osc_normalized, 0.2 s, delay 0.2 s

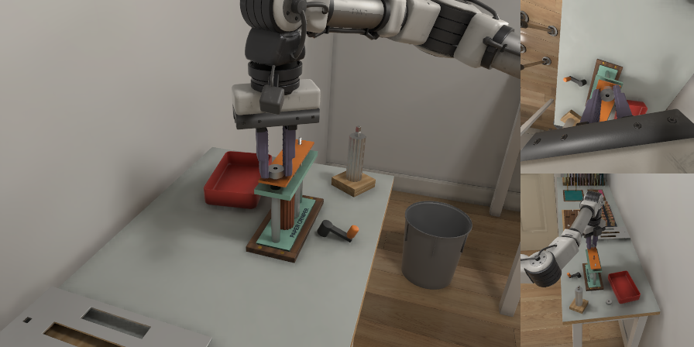R 721 239 146, 0 0 -100, 77 64 0, 23. Base. Camera 449 726 451, 46 -74 -49, -86 -51 -2

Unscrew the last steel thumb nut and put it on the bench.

[0.000, 0.000, 0.000, -0.001, 0.001, 0.680, 1.00, 0.000, 0.000, 0.000]
